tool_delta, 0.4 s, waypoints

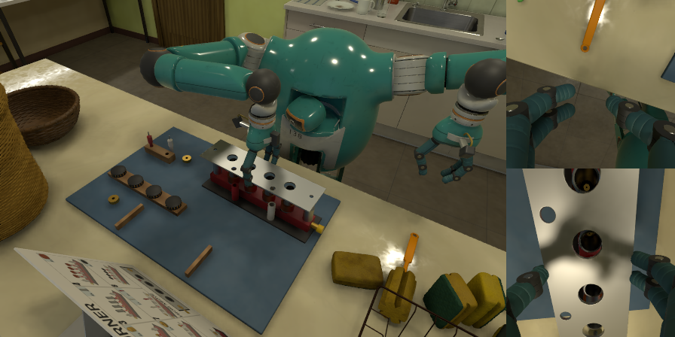R 31 546 599, 1 100 3, 57 -3 82, 84, tips 0 -52 146, 12 49 147, -12 49 147. L 438 493 541, 0 100 0, -96 0 28, 32, tips 0 25 145, 12 -24 147, -12 -24 147. Base. Camera 683, 2 67 74, 100 -2 0

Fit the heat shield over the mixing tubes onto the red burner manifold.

R500503507500500500485t500539493i500468495m500470495 L500500500500500500501t500500500i500500500m500500500 B500500500
